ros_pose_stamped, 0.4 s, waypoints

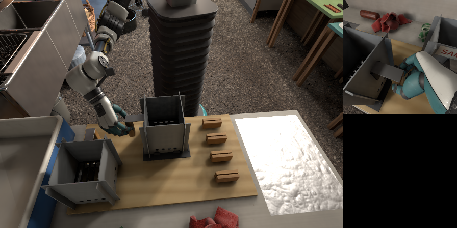R 518 -409 143, 0 56 -83, 97 -19 -13, 25, tips 15 26 124, 21 66 126, 4 67 125, -12 60 122, -28 62 109. Base. Camera 955 -403 710, -59 22 -78, 35 94 0
pose: {position: {x: 0.5178, y: -0.4094, z: 0.1427}, orientation: {x: -0.748, y: -0.595, z: -0.181, w: 0.230}}
gripper: {position: 0.0248}
thumb: {thumb_x: 0.0148, thumb_y: 0.0263, thumb_z: 0.1241}
index: {index_x: 0.0213, index_y: 0.0656, index_z: 0.1256}
middle: {middle_x: 0.0043, middle_y: 0.0667, middle_z: 0.1252}
ring: {ring_x: -0.0123, ring_y: 0.0604, ring_z: 0.1218}
little: {little_x: -0.0280, little_y: 0.0620, little_z: 0.1091}
base: {forward: 0.0000, left: 0.0000, turn_left: 0.000}

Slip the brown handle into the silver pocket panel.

pose: {position: {x: 0.5175, y: -0.4094, z: 0.1375}, orientation: {x: -0.748, y: -0.596, z: -0.181, w: 0.230}}
gripper: {position: 0.0099}
thumb: {thumb_x: 0.0173, thumb_y: 0.0536, thumb_z: 0.1150}
index: {index_x: 0.0202, index_y: 0.0429, index_z: 0.1167}
middle: {middle_x: 0.0048, middle_y: 0.0582, middle_z: 0.1222}
ring: {ring_x: -0.0123, ring_y: 0.0603, ring_z: 0.1218}
little: {little_x: -0.0279, little_y: 0.0620, little_z: 0.1091}
base: {forward: 0.0001, left: -0.0001, turn_left: 0.000}
